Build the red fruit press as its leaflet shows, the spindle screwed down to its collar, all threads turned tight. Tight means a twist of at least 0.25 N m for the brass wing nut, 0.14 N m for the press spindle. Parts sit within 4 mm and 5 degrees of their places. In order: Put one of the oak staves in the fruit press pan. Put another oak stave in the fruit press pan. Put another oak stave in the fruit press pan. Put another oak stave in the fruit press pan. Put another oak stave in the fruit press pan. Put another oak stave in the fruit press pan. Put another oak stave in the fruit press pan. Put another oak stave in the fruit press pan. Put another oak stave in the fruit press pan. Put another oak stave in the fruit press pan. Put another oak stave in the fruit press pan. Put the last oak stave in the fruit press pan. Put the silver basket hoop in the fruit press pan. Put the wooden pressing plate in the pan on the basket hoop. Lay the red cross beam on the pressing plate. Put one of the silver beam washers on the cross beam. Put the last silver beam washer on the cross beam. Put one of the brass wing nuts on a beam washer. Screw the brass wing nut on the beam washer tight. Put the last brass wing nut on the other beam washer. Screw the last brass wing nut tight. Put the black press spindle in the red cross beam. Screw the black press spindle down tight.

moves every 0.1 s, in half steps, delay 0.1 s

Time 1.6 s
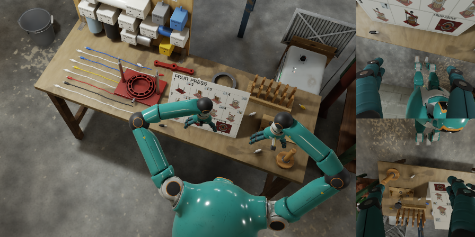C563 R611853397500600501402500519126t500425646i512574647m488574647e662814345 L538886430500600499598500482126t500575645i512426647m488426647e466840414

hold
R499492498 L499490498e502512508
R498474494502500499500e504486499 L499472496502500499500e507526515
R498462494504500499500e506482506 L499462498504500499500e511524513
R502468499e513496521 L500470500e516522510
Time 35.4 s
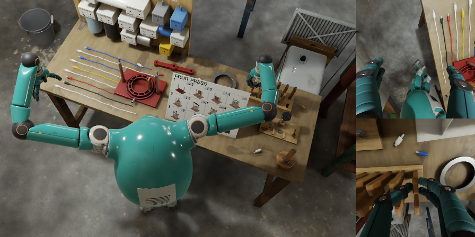C563 R621908507500600500407500537008t500487646i512512647m488512647e612847433 L348864471500600501566500575126t500575645i512426647m488426647e341839404

Rt500528483i500478489m500478489
hold
hold
R500478500
R498454500t500526485
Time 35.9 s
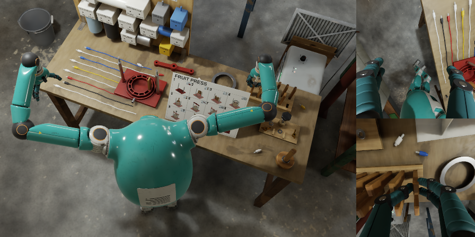C563 R621908507500600500407500537006t500489645i512512646m488512646e612847433 L348864471500600501566500575126t500575645i512426647m488426647e341839404

R486442504
R470444509
R436460517
R406478524498498500500
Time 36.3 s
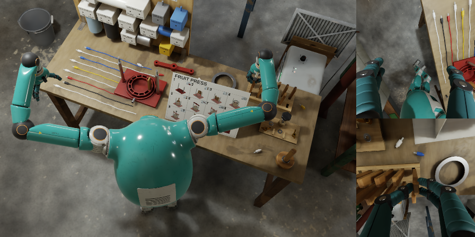C563 R618897508500600500407500537006t500489645i512512646m488512646e612846434 L348863471500600501566499575126t500575645i512426647m488426647e341839404

R392492524498494500500
R390498522500490500500
R392500520500488502500
R392502520500488502500
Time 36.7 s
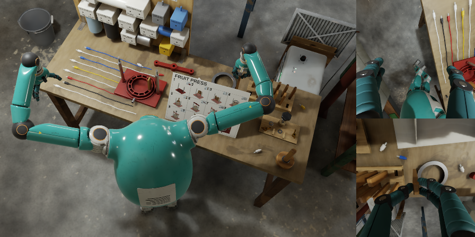C563 R596894513501600500406501533006t500489645i512512646m488512646e609842440 L348864471500600501566500575126t500575645i512426647m488426647e341839405

R392502518500488500500e475470546
R392502516500488500500e469464549
R390502516500488502500e465466553
R392504514498490502500e461470555
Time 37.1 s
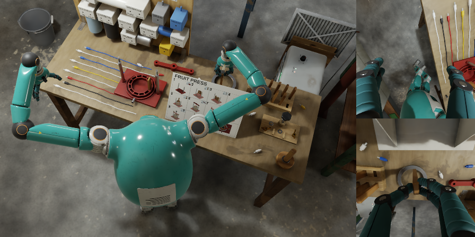C563 R569894518501600500403501523006t500489645i512512646m488512646e602833454 L348864471500600501566500575126t500575645i512426647m488426647e341838404

R392502514500490502500
R392500514500488500500
R392498516500488500500
R392498518500488502500
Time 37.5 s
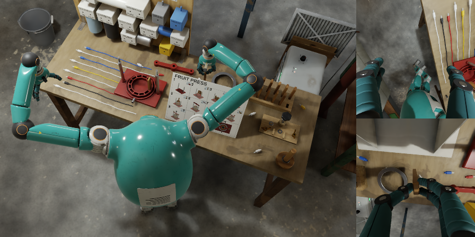C563 R547894521501600500401501516006t500489645i512512646m488512646e594829463 L348864471500600501566500575126t500575645i512426647m488426647e341839405

R392498516500488502500e431472553
R392500512500488502500
R390498510502490500500
R392500506500488500500
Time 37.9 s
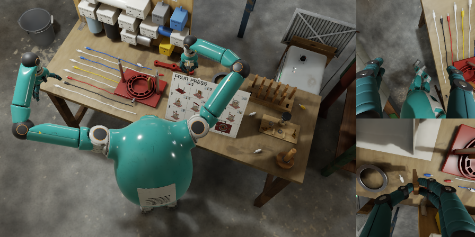C563 R523894524500600500400500507006t500489645i512512646m488512646e578823476 L348863471500600501566500575126t500575645i512426647m488426647e341838404

R392498502500488502500
R390498498500488502500
R390500496500488500500
R392500494500490500500e408494526
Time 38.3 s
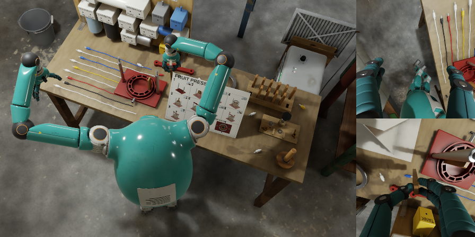C563 R496893525501600500400501497006t500489645i512512646m488512646e555821487 L348864471500600501566500575126t500575645i512426647m488426647e341838404

R394500494502490500500
R404500494502490502500
R426504493500492502500
R454508497500494502500
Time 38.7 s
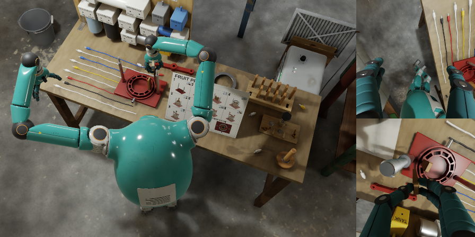C563 R475893523501600500401501490006t500489645i512512646m488512646e540821490 L348864471500600501566500575126t500575645i512426647m488426647e341838404

R478506498
hold
hold
hold
